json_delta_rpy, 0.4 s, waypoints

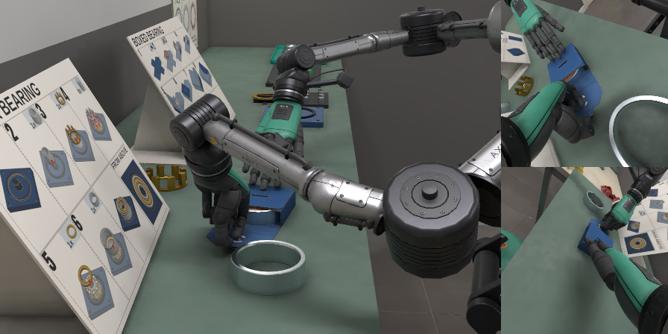R 497 -11 24, 0 -4 -100, -2 100 -4, 30, tips 56 104 74, 27 143 97, 5 154 102, -18 145 97, -40 123 85. L 500 260 3, -2 17 -99, -7 98 17, 13, tips 18 -26 109, 18 -64 108, 6 -44 74, -10 -40 66, -21 -39 60. Base. Camera 161 1061 426, 34 -88 -32, -93 -36 -1

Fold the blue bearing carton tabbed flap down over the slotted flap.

{"right": {"position": {"x": -0.2, "y": -1.9, "z": -8.0}, "rotation": {"roll": -2.7, "pitch": 0.5, "yaw": 0.0}, "grip": 0.15, "thumb": {"thumb_x": -0.2, "thumb_y": -0.2, "thumb_z": -0.3}, "middle": {"middle_x": -1.3, "middle_y": -9.6, "middle_z": 9.8}, "ring": {"ring_x": 0.0, "ring_y": -0.1, "ring_z": 0.3}, "little": {"little_x": -0.1, "little_y": 0.1, "little_z": 0.2}}, "left": {"position": {"x": 1.7, "y": -16.9, "z": -2.1}, "rotation": {"roll": -1.4, "pitch": 0.0, "yaw": -0.3}, "grip": 0.03, "thumb": {"thumb_x": 0.1, "thumb_y": -10.3, "thumb_z": -6.3}, "index": {"index_x": -0.1, "index_y": -0.1, "index_z": 0.1}, "middle": {"middle_x": 0.1, "middle_y": -0.1, "middle_z": 0.3}, "ring": {"ring_x": 0.0, "ring_y": 0.0, "ring_z": 0.7}, "little": {"little_x": 0.3, "little_y": 0.0, "little_z": 0.1}}, "base": {"forward": -0.1, "left": 0.0, "turn_left": 0.0}}
